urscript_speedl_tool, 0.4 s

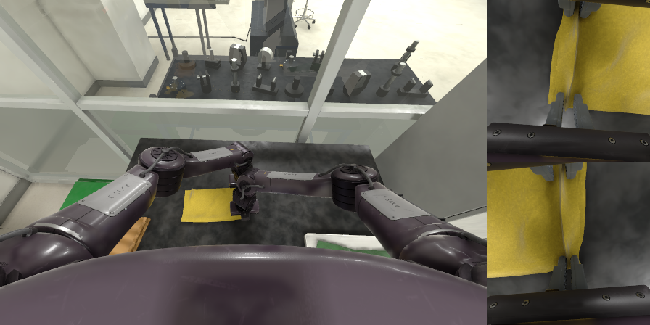R 3 807 232, 0 100 0, 100 0 7, 6. L -6 807 352, 0 100 1, -100 0 -7, 14. Base. Head 0 58. Camera 1622, 0 85 53, 100 0 0

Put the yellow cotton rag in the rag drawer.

speedl(in_tool([-0.002, -0.004, 0.000, 0.02, 0.00, 0.00]), a=5) # right
rq_move(252) # right
speedl(in_tool([0.002, 0.004, 0.000, -0.01, 0.00, 0.00]), a=5) # left
rq_move(245) # left
set_base([0.000, 0.000, 0.000])
set_head([0.00, 0.00])
